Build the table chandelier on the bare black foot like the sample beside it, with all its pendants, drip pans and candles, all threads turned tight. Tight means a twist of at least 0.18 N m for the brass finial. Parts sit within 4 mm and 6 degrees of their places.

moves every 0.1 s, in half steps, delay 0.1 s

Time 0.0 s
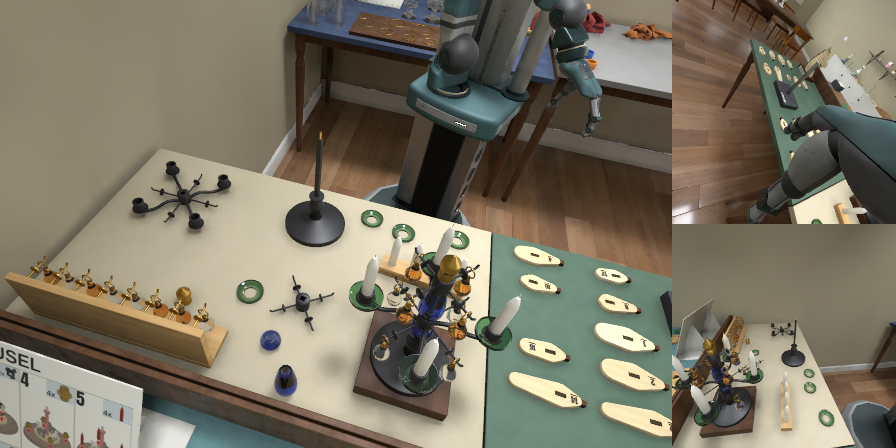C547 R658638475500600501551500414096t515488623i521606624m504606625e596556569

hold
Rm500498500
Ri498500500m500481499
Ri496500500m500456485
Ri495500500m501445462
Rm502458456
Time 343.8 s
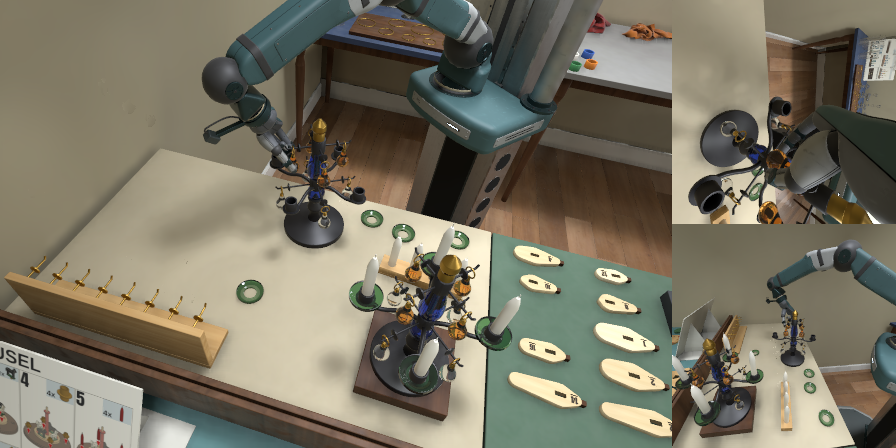C547 R491647426560575471499537593013t515528625i515567625m507543574e532564463

Rt500504499i500496499
Rt500508498i501493498m500500497
hold
Rt500508498i501492498m500500497
Rt501508498m500500497
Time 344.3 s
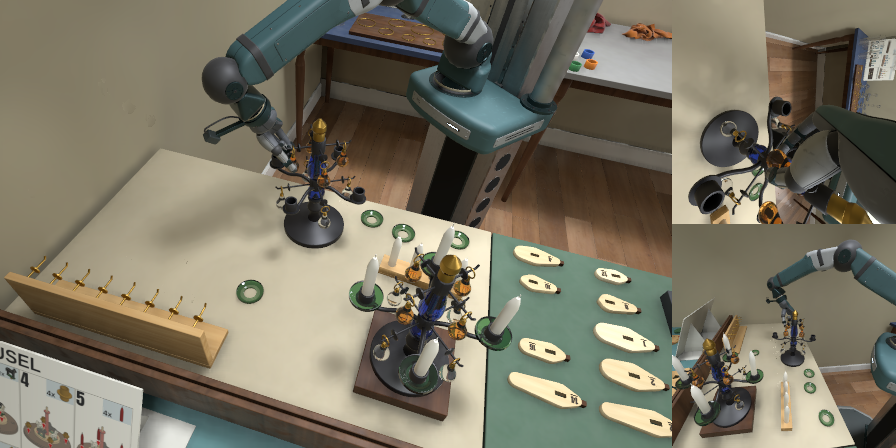C547 R491647426560575471499537593011t515529624i515566625m507543571e532564463

Rm500500497
Rm500500497
hold
Rm500500497
R499494502502504501500
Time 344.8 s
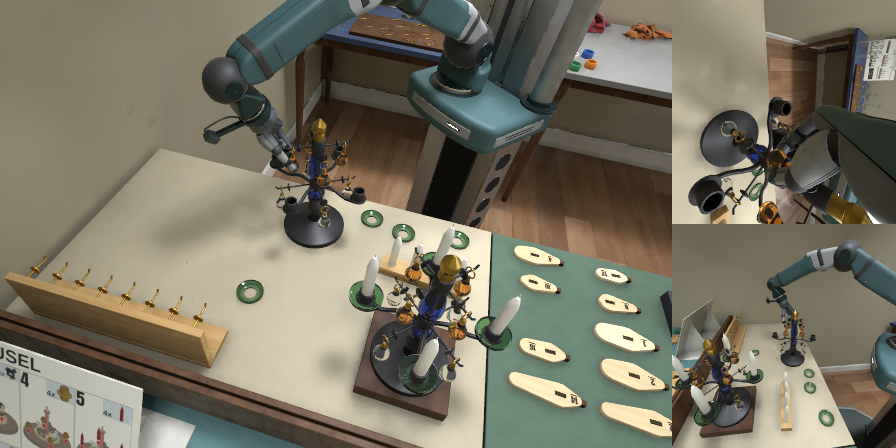C547 R491647426560575471499537593011t515529624i515566625m507543567e532564463

R497490501505508503500m500500497
R495490501510514503500
R495494501511516504500
R495500501510514503500m500501499
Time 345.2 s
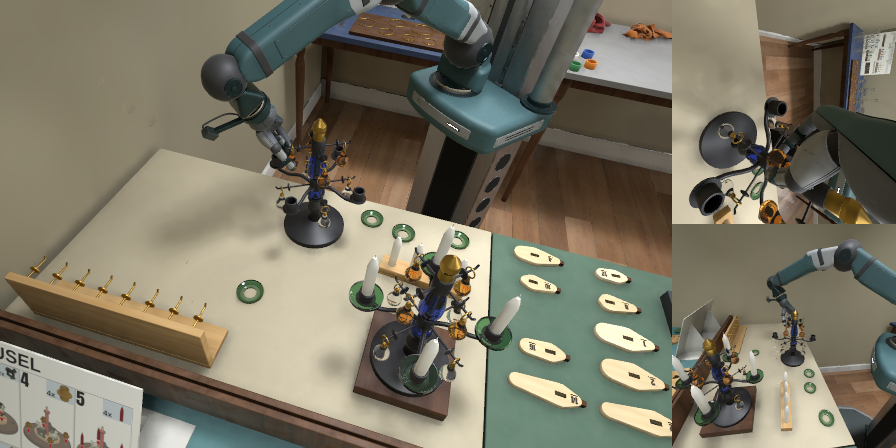C547 R490646426556577470505532594011t515529624i515566625m507543564e532565463

R497504501508510502500
R499508502
R500510500
hold
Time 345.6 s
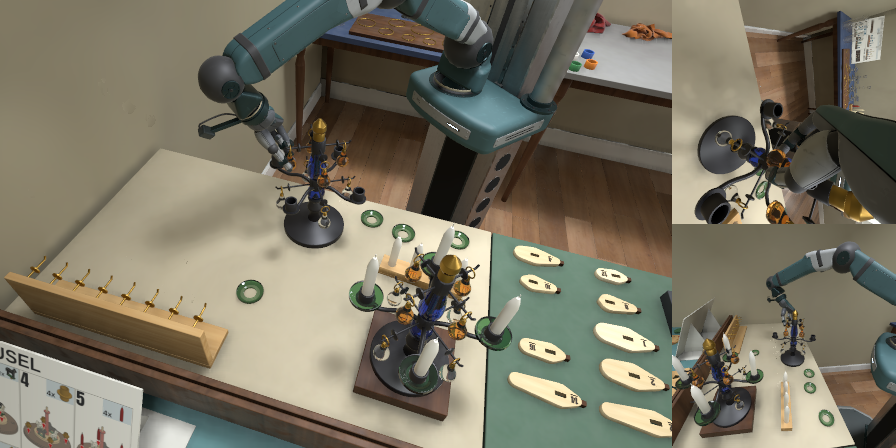C547 R489647426553579470511528595011t515529624i515566625m507544563e531566463

R500502500
hold
hold
Rt500504499i501496499
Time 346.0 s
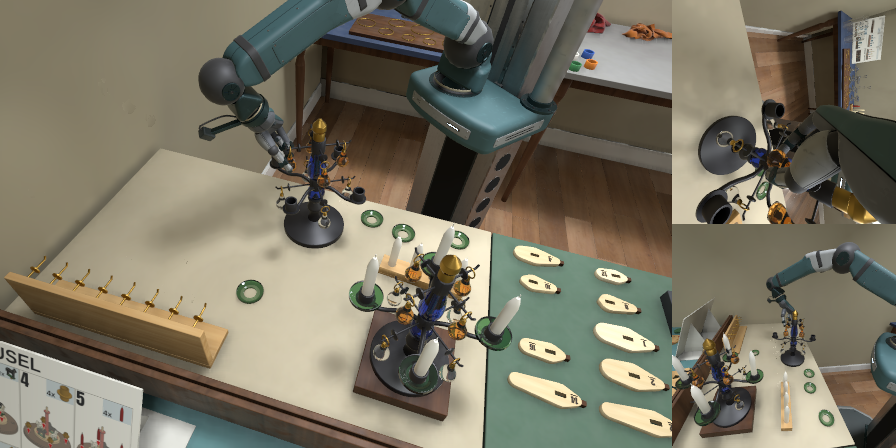C547 R489647426553579470511528595011t515529624i515566625m507544563e531566462

Rt501500500i500500501
Rt500498500i500502500
Rt500496500i500504500
Rt500493500i500507500m500499503
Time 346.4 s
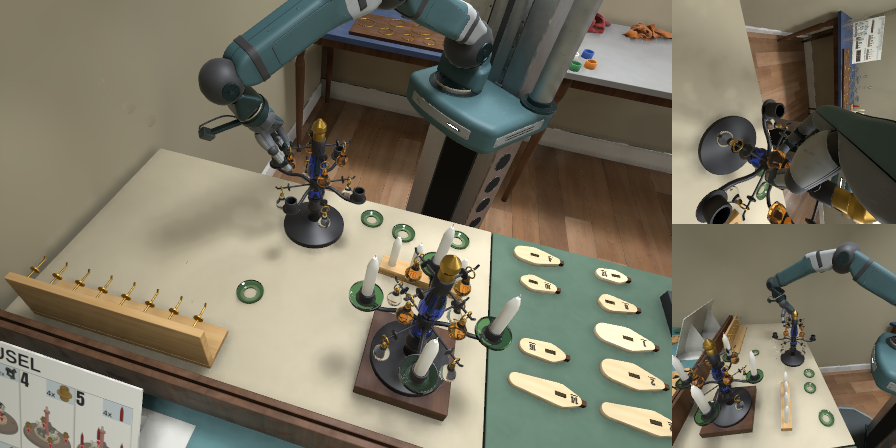C547 R489647426553579470511528595015t515526624i515568625m507544563e531566462

Rt500493500m500500506
Rt500496500i500503500
Rm499500506
Rm499500505
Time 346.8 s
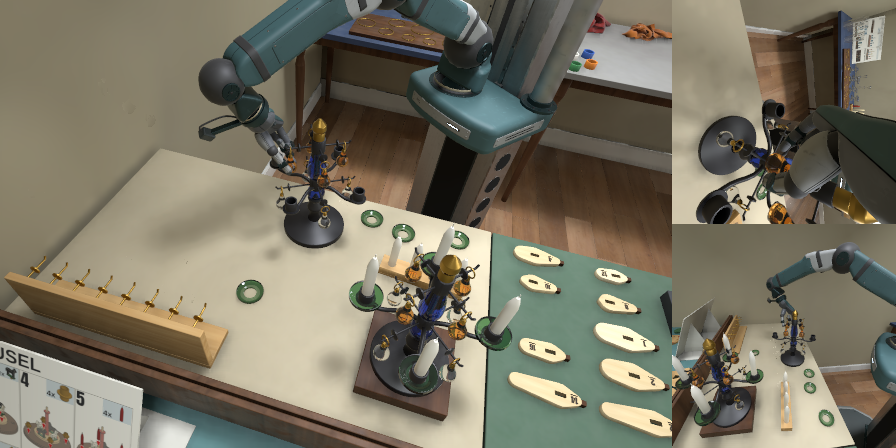C547 R489647426553579470511528595023t515521624i515574625m507544570e531566462

Rm500500504
Rm500500502
Rm500500502
hold
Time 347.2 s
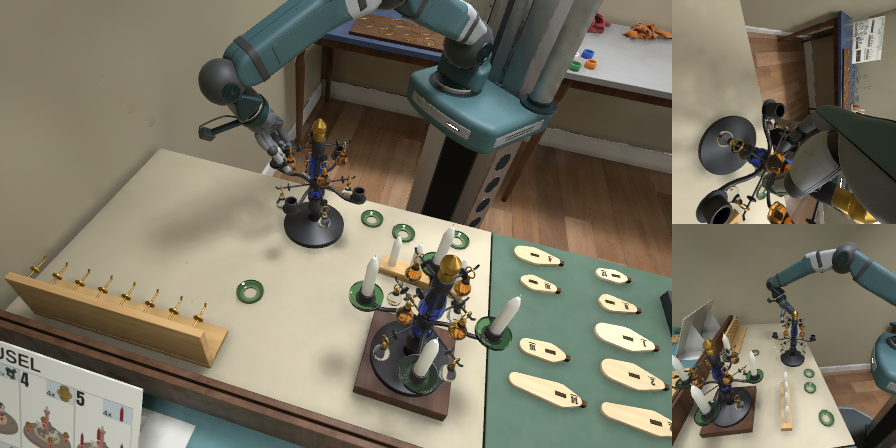C547 R489647426553579470511528595023t515520624i515574625m506544574e531566462

R493490508498502503500
R482474520493502505500
R480470530485498510500
R489484540478494515500
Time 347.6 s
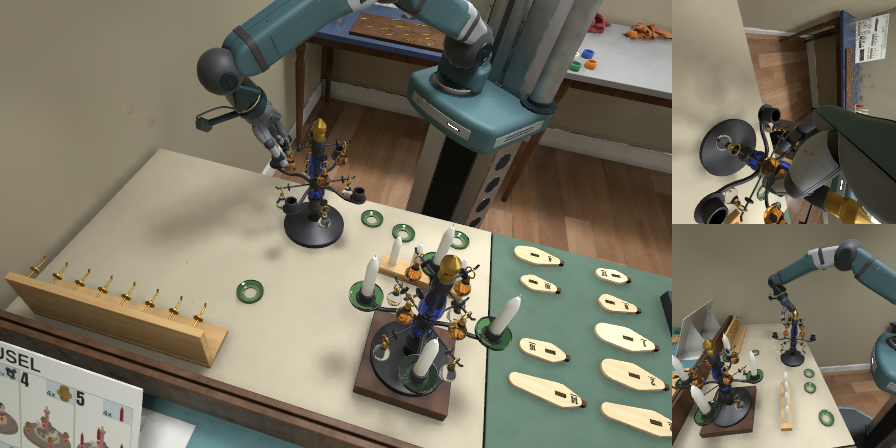C547 R486643429550580466510534594023t515520624i515574625m506544574e532561466

R497494542474490522500
R499498541474488524500
R500498539474486524500
R501498538478486526500
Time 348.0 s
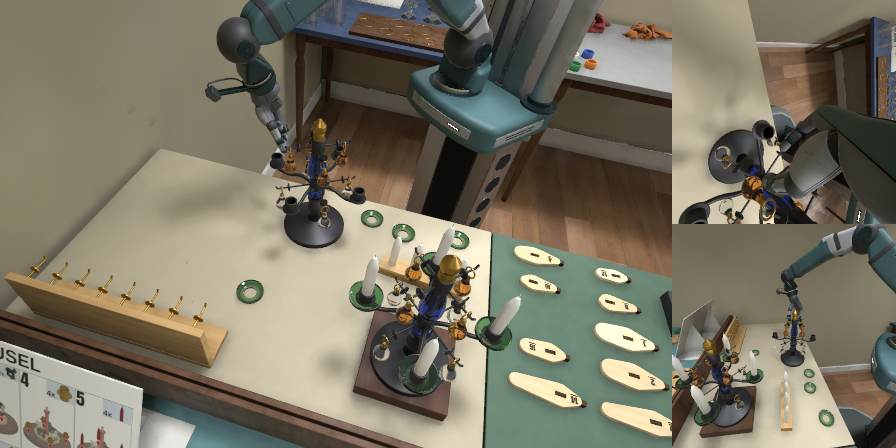C547 R485643438540580455495551586023t515520624i515574625m506544574e540547476

R502498533481488526500
R501498526485490522500
R500500516490494513500
R499500506
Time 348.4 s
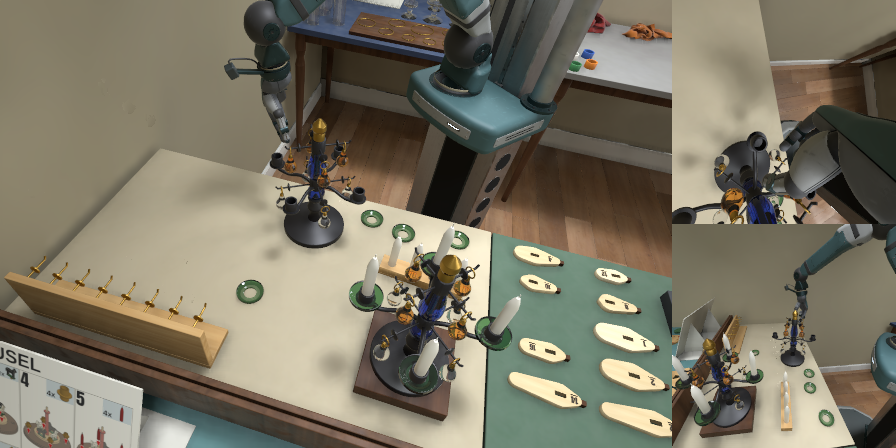C547 R485643444532580449480558579023t515520624i515574625m506544574e547540483

R500500500499498502500
hold
R501500498500500500500
hold
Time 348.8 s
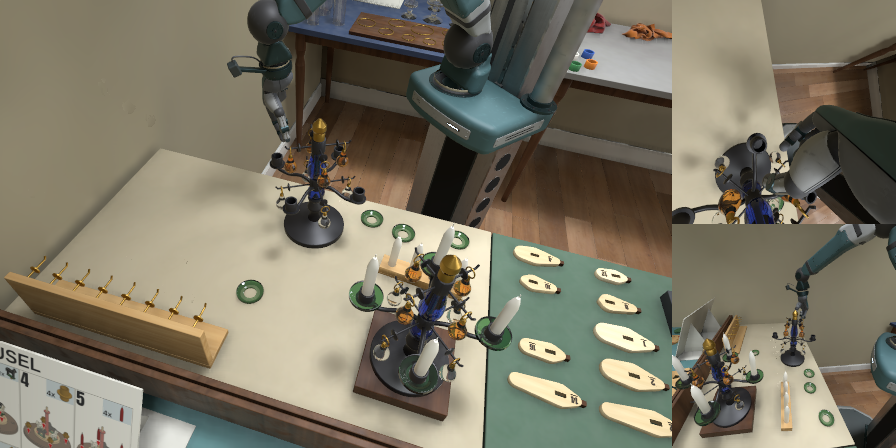C547 R485643444532580449479559578023t515520624i515574625m506544574e548539483

B499500499
B492500491
B478500476
R501496505 B462501459
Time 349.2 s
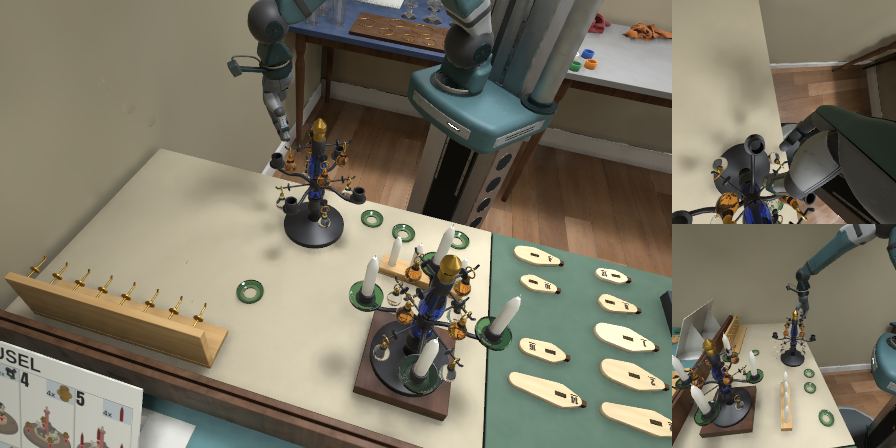C547 R486643449530580448482558579023t515520624i515574625m506544574e550540487

B450502446
R501498505 B443503438
B441503436
B444503440
